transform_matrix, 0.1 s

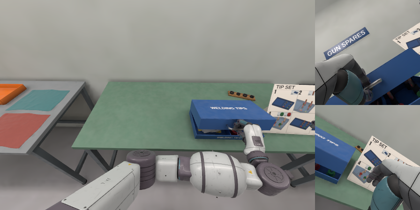R 465 -705 212, 0 0 -100, 98 -17 0, 90, tips 21 3 153, 30 113 155, 5 113 154. L 554 -420 133, 76 -8 -65, -65 6 -76, 0, tips 22 -49 152, 30 -65 154, 7 -62 152. Base. Head 0 44. Camera 199 0 647, 72 0 -69, 0 -100 0
right matrix: 0.175 0.985 0.000 0.465 0.985 -0.175 0.001 -0.705 0.001 0.000 -1.000 0.212; gripper: 0.090; thumb: 0.021 0.003 0.153; index: 0.030 0.113 0.155; middle: 0.005 0.113 0.154
left matrix: -0.104 -0.646 0.756 0.554 -0.995 0.065 -0.082 -0.420 0.004 -0.761 -0.649 0.133; gripper: 0.000; thumb: 0.022 -0.049 0.152; index: 0.030 -0.065 0.154; middle: 0.007 -0.062 0.152
base: 0.000 0.000 0.000
head: 0.000 0.767

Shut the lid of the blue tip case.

right matrix: 0.175 0.985 0.001 0.464 0.985 -0.175 0.001 -0.705 0.001 0.001 -1.000 0.212; middle: 0.005 0.114 0.154
left matrix: -0.105 -0.640 0.762 0.552 -0.995 0.065 -0.082 -0.420 0.003 -0.766 -0.643 0.127; thumb: 0.023 -0.055 0.150; index: 0.029 -0.058 0.152
